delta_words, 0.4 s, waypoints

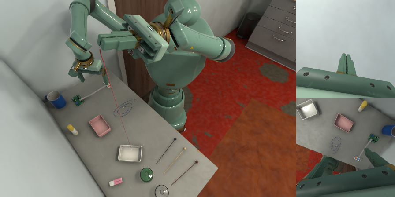R -259 573 508, 0 100 0, -99 0 15, 110. L -78 179 255, -70 -34 -63, -60 -19 77, 2. Camera 876, 0 82 57, 100 0 0

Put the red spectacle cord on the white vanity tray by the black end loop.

R right 0 L left 7 down 156 near 12 tipaway 11 tipright 11 close 2
